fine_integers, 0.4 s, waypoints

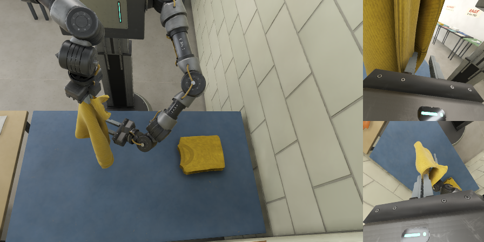R 539 -7 1362, -4 -7 -100, -87 50 0, 3. L 488 7 1066, -47 -87 -15, -88 47 0, 30. Base. Camera 976 158 2075, -44 17 -88, 7 99 15
53899,-724,136226,15325,-26550,650,296,48839,698,106572,9182,-15283,7905,3012,0,0,0

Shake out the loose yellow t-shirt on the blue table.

53886,-713,136249,15335,-26542,651,580,48395,328,105656,9189,-15285,7905,3012,12,0,0
